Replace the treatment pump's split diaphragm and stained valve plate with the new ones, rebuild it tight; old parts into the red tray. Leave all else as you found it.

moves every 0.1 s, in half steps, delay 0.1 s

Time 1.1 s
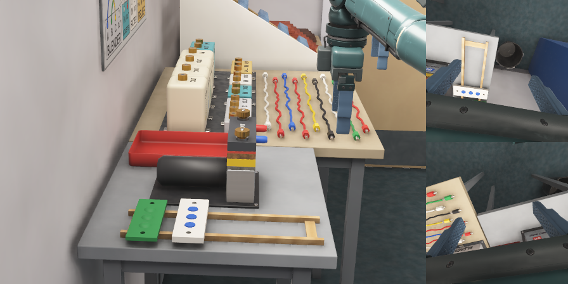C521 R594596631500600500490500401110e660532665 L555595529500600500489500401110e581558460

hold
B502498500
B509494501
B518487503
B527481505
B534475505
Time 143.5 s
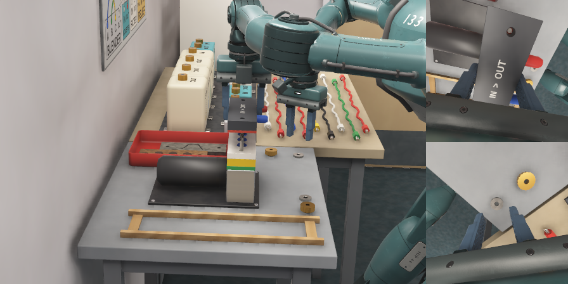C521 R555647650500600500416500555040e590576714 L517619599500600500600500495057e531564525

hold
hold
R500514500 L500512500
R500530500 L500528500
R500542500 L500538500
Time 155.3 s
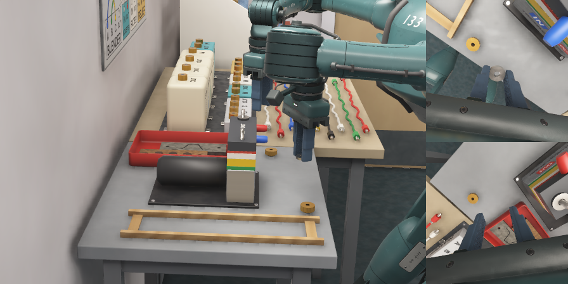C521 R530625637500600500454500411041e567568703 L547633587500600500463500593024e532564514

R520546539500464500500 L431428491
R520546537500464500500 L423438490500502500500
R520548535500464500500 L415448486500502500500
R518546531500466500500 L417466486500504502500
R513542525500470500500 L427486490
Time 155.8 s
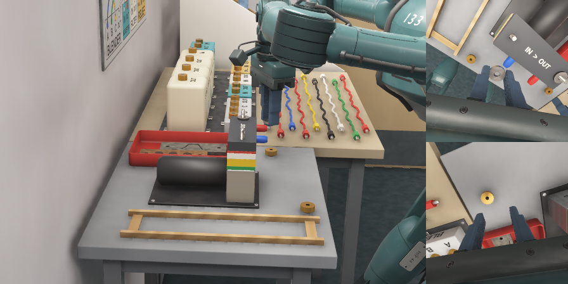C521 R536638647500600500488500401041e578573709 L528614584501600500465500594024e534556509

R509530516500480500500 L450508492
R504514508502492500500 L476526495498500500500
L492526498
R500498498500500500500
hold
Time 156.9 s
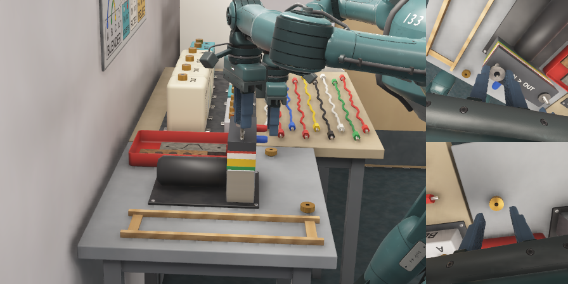C521 R538644650500600500504500400041e581575711 L517616583500600500466500594024e533559509

L500514500
L502514500
L502510500
hold
hold
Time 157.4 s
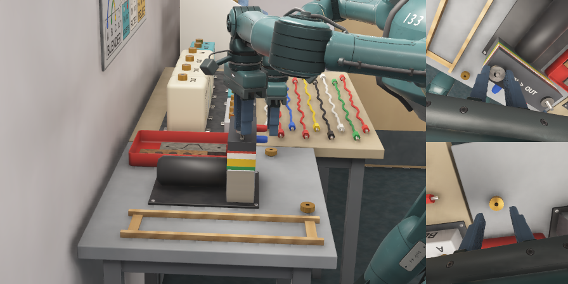C521 R538644650500600500504500400041e581575711 L517619583500600500466500594024e533560509

hold
R500518502 L500508500
R500536502 L500518500
R498552502 L500520500
R498558502 L500516500
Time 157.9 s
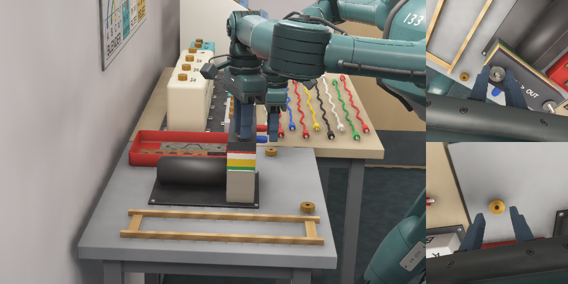C521 R538649651500600500504500400041e581577711 L517622583500600500466500594024e533561509

R502548502
R500532500e492502496
R500516498e492496496
Re498502498
hold
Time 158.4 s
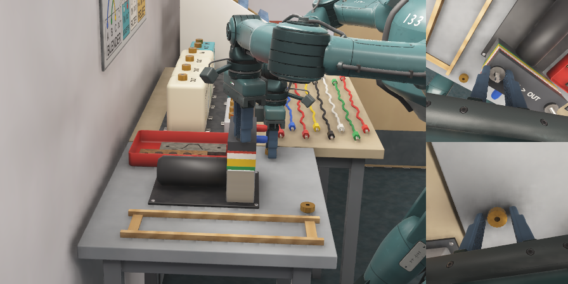C521 R538659651500600500504500400041e579579709 L517623583500600500466500594023e533562509

R500500502500500500460 L500502500
hold
hold
hold
hold
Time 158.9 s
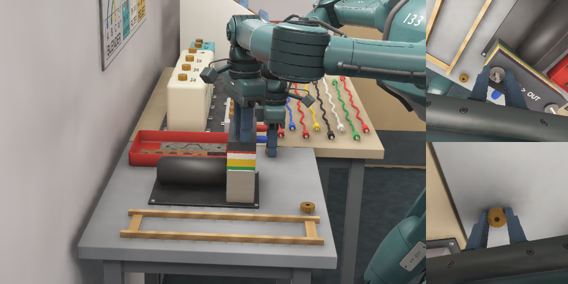C521 R538659651500600500504500400027e579580709 L517623583500600500466500594023e533562510

hold
hold
hold
L500502500500502500517
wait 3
R500490500
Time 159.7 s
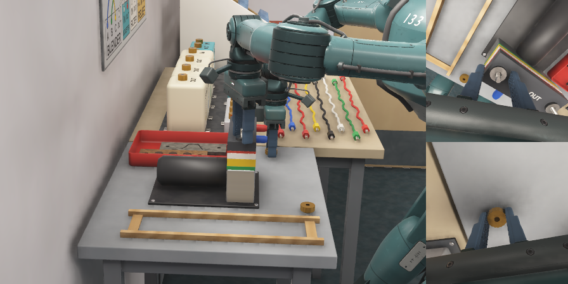C521 R538659651500600500504500400027e579580709 L517623583500600500467500594040e533562509

R500472500
R498448496 L498490500
R496424490500498500500 L498472500
R489412479500496500500 L504454500500496500503
R480410461500494500500 L514444497500490500500
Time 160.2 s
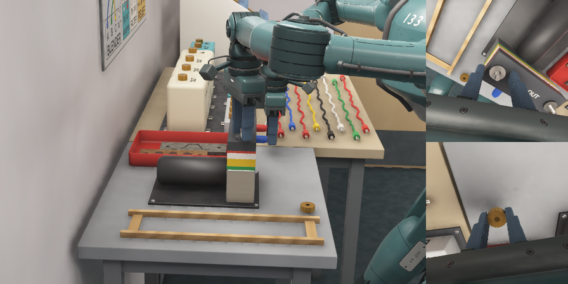C521 R538648650500600500504500400027e580577710 L517621583500600500467500594040e533561509

R471414447500494498500e446466471 L534458490500482500500e504482498
R465420440500494498500 L559490483502474500500e511482473
R463426434500494500500 L579522476502470500500
R465430432500494500500 L585544474500466500500
R462434430500494500500 L583562476500464498500
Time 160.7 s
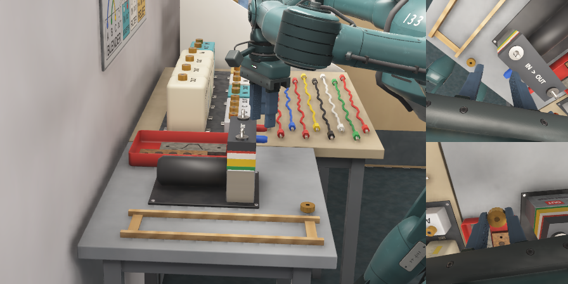C521 R530625636500600500510500400027e566568702 L529615579499600500450499587043e535556504

R458440426500494500500 L577574478500464498500
R460458428500496502500 L565580481500464498500
R467482440500496502500e459482446 L553586485500464498500
R476506459 L538580490500470500500
R489526481498498500500 L520562495500478500500
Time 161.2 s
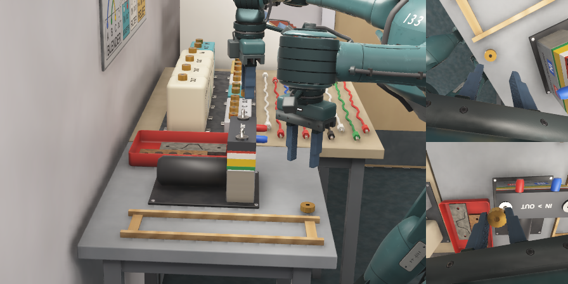C521 R520612617500600501514501401027e551561685 L548635574500600500424500565043e535564501

R498530494 L508536498500486500500
R500516500 L502514500
hold
hold
hold
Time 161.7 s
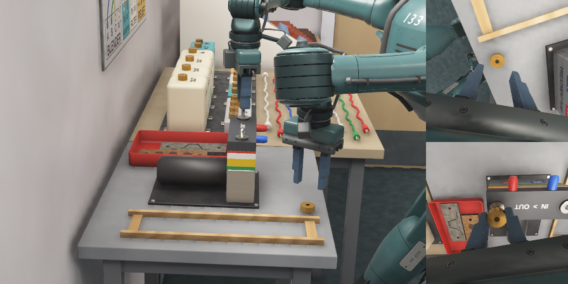C521 R518617614500600500515500401027e549563683 L550644573500600500417500556043e534570502

R498502502
R498504502
R500508500
R500510500
R500512500
R500516502
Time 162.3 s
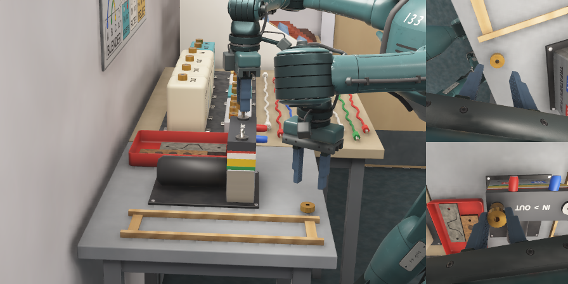C521 R518619615500600500515500401027e549564683 L550644573500600500417500556043e534570502

hold
hold
hold
R500508502
R500512502502508500500
R498510502502546500500
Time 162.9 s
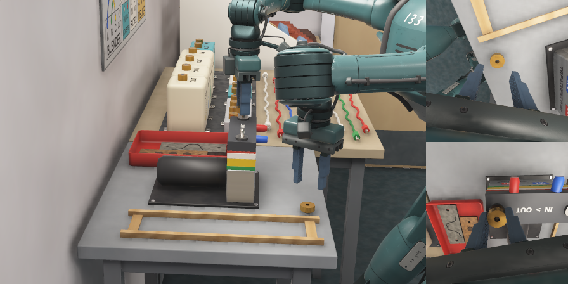C521 R518621614500600499515499401027e549566684 L550644573500600500417500556043e534570502

R498508502500586500500
R498508502500606500500e500494498
R498508502500610498500
R498508502500612498500
R498508502500612500500
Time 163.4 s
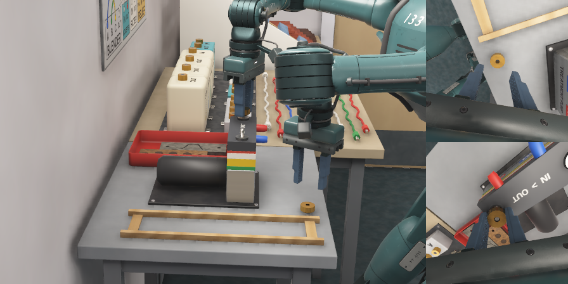C521 R518621614500600500445500417027e549565683 L551644573500600500417500556043e534570502

R498508502500610500500
R498508502500610498500e500492498
R498508502500612498500
R498508502500612498500
R498508502500612498500
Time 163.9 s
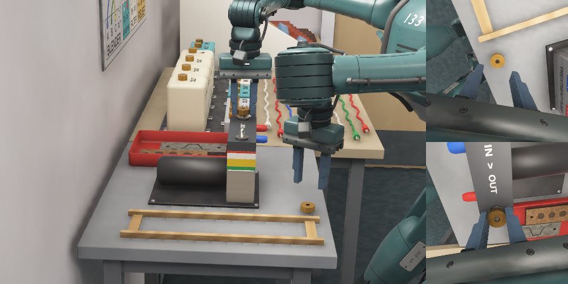C521 R518621614500600500400500505027e549563683 L551644573500600500417500556043e534570502

R498508502500612500500
R498508502500610500500
R498508502500610498500
R498508502500612498500e502492502
R498508502500612498500e502492502
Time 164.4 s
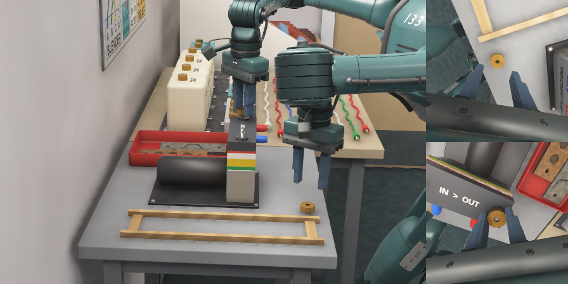C521 R518622614500600500453500588027e549562683 L551644573500600500417500556043e534570502

R498508502500610500500e500494498
R498508502500610500500e500494498
R498508502500612498500e500494498
R498508502500612498500
R498508502500610500500
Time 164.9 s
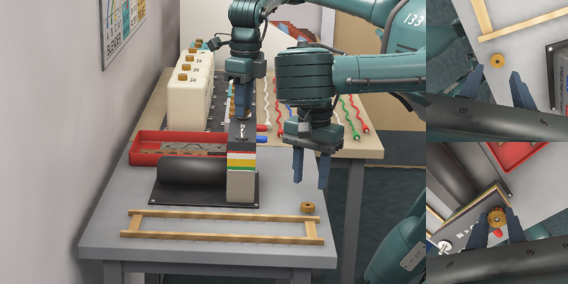C521 R518622614500600500552500585027e550560683 L551644573500600500417500556043e534570502

R498508502500610500500
R498508502500612498500
R498508502500604500500
R498506502500566500500
hold
